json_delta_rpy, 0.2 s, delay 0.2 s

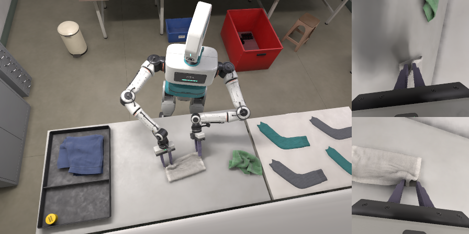R 628 -95 23, 45 20 -87, 42 -91 1, 40. L 545 116 36, 71 21 -67, 57 39 72, 16. Base. Camera 987 -107 1429, -45 3 -89, -7 100 7

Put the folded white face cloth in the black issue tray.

{"right": {"position": {"x": 0.5, "y": -2.6, "z": 1.6}, "grip": 0.36}, "left": {"position": {"x": -4.3, "y": -1.2, "z": 0.7}, "grip": 0.14}}
